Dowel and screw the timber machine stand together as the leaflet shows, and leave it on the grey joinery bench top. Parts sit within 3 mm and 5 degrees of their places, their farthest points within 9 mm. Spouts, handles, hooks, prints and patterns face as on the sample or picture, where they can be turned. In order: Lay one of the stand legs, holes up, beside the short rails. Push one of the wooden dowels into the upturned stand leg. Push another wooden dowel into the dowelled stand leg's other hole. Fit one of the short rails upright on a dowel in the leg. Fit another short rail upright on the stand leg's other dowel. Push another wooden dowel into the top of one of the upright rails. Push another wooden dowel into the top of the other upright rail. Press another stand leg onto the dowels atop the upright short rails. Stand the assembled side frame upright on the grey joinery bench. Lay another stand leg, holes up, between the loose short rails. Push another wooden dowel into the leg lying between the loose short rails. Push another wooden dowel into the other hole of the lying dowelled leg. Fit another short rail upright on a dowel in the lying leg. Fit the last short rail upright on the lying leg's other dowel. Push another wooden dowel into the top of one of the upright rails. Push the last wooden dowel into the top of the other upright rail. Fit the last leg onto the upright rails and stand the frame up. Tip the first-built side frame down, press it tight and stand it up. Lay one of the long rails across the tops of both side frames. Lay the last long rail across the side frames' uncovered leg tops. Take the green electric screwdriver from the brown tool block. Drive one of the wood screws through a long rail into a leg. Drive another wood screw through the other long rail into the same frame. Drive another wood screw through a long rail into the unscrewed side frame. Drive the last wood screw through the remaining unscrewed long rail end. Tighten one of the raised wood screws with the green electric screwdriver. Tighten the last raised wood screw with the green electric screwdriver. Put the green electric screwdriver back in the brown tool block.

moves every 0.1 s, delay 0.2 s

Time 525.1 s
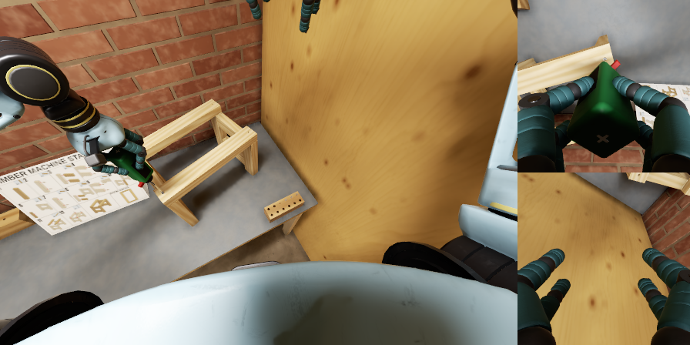C559 R509528349523590538415499553078t519453631i519547631m481547631r481453631e561501294 L420587308500600502412501453016t520516628i519483629m481483629r481517629e373545248

hold
hold
hold
L500501499
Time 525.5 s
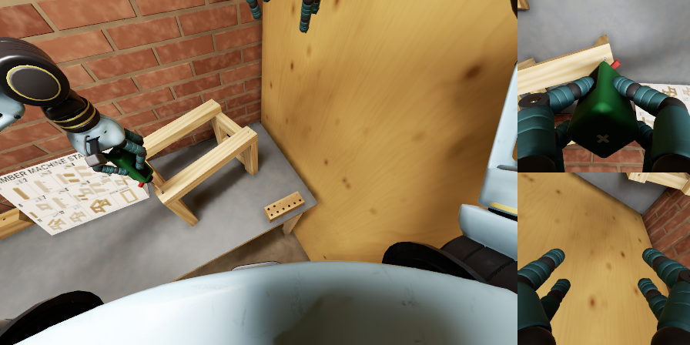C559 R509528349523590538415499553078t519453631i519547631m481547631r481453631e561501294 L420588308500600502412501453016t520516628i519483629m481483629r481517629e373545248

L500494499
L500492499
hold
hold
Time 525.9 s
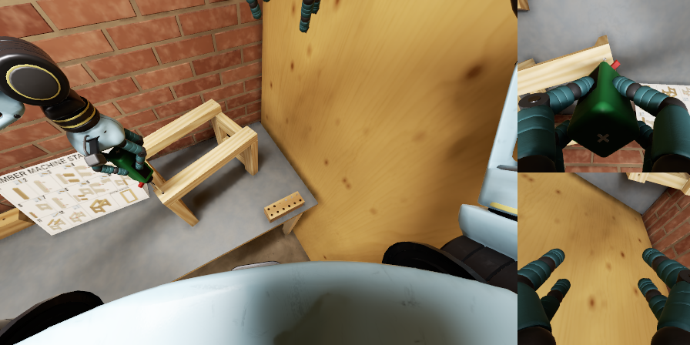C559 R509528349523590538415499553078t519453631i519547631m481547631r481453631e561501293 L420587308500600501411500454016t520516628i519483629m481483629r481517629e374545248

hold
hold
hold
hold
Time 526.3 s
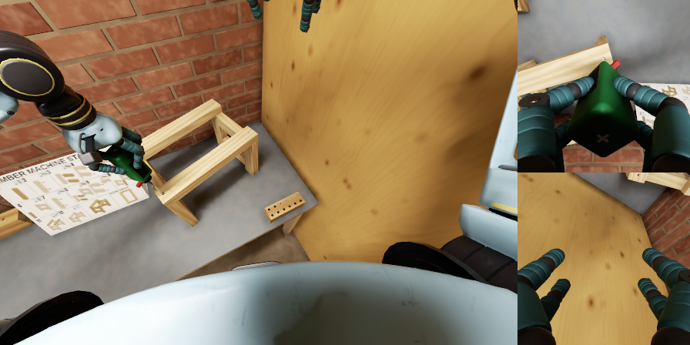C559 R509528348523590538415499553078t519453631i519547631m481547631r481453631e562501293 L420586307500600501411500455016t520516628i519483629m481483629r481517629e374545248

hold
L501499500
L501499499
hold
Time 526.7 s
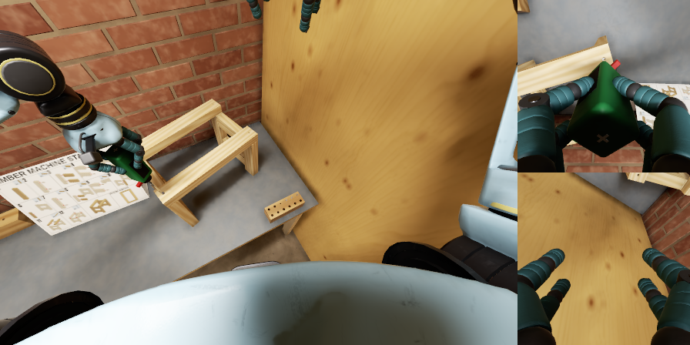C559 R509528348523590538415499553078t519453631i519547631m481547631r481453631e562501293 L420586307500600501411500455016t520516628i519483629m481483629r481517629e374545248

hold
hold
hold
R502489497 L503488499
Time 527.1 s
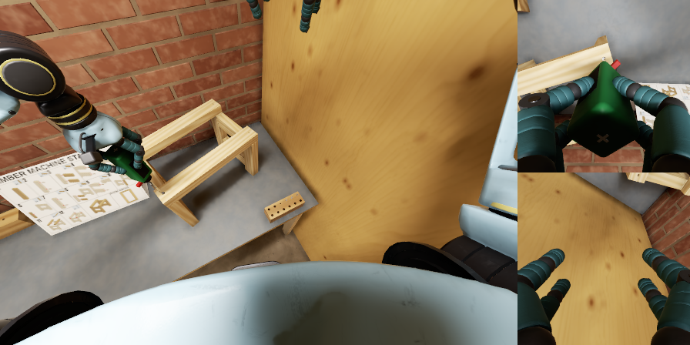C559 R509528348523590538415499553078t519453631i519547631m481547631r481453631e562501293 L420586307500600501411500455016t520516628i519483629m481483629r481517629e374545248

R503476496e491490491 L507478499
R502460493500501502500e484485486 L516477499
R500450492499502503500e475487487 L527484499500499500500
R495444490498503504500e462490488 L541499499
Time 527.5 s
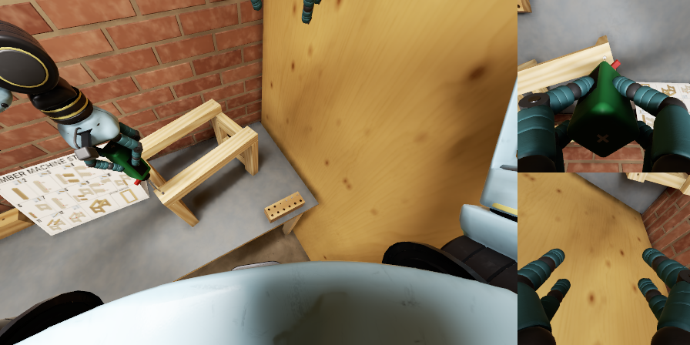C559 R509521348523590538415499553078t519453631i519547631m481547631r481453631e559498290 L422581307500600501411500454016t520516628i519483629m481483629r481517629e375544250

R490446491e449491483 L550511500500498500500
R487458491e448492480 L549519500
R486470491e452495479 L542519500
R488481491500501499500e452501481 L536518499
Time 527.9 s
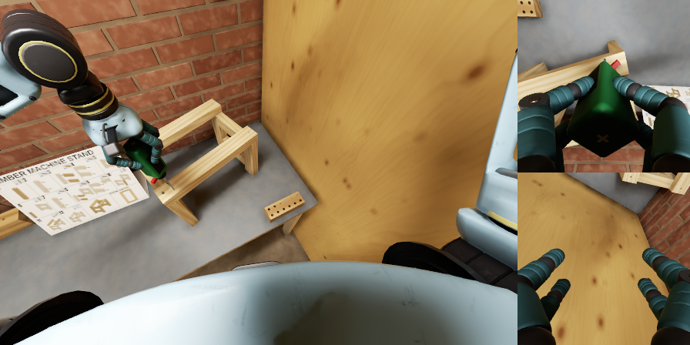C559 R506503345520592534417497556078t519453631i519547631m481547631r481453631e544494285 L437583308499600500412500453016t520516628i519483629m481483629r481517629e379544260

R487485488502500499500e460501481 L538520498501499499500
R486491483503499499500 L545526499501498500500
R488502477503498499500 L552531499500498500500
R494518470502498498500 L556533500500498500500
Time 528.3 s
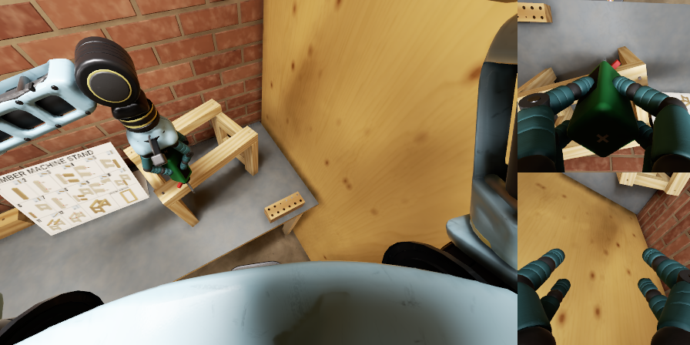C559 R501497342521591535417498556078t519453631i519547631m481547631r481453631e533494279 L448590308500600501412500452016t520516628i519483629m481483629r481517629e384545266

R501527468501498498500e543477482 L554531500e533511531
R506528469e541485490 L545526499
R506520476e530493498 L531518499501499499500
R503511486500499500500e517498502 L516509499
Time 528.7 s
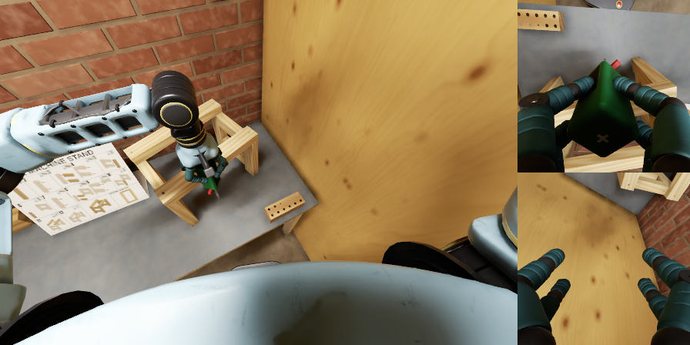C559 R498504332523590538416499554078t519453631i519547631m481547631r481453631e544485271 L467602308499600500413499450016t520516628i519483629m481483629r481517629e397550281

hold
hold
hold
hold
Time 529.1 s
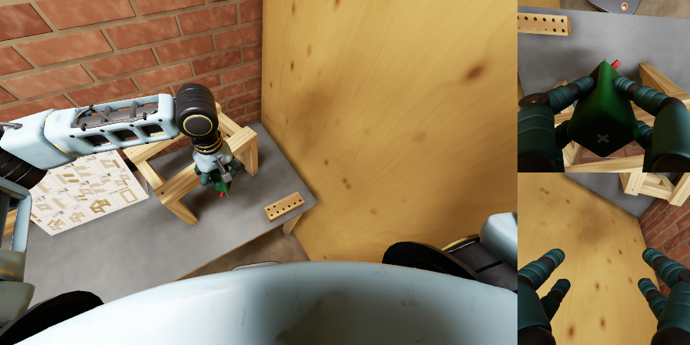C559 R499507329523589538415499553078t519453631i519547631m481547631r481453631e548484271 L471605309500600501414500449016t520516628i519483629m481483629r481517629e399551283

hold
hold
R503499498 L501498498
R503499499 L501498498
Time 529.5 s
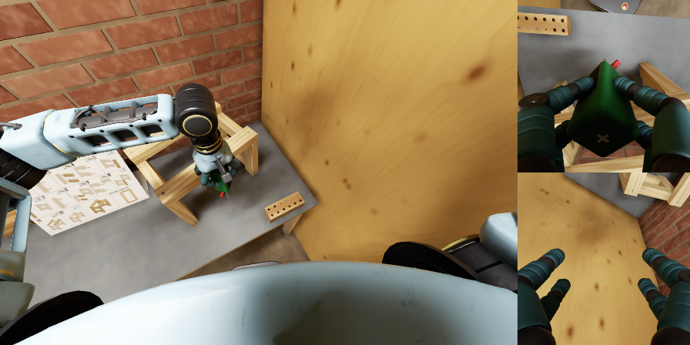C559 R499507329523590538415499553078t519453631i519547631m481547631r481453631e548485271 L471605309500600501414500449016t520516628i519483629m481483629r481517629e400551283

R503499499
L501498498
hold
hold
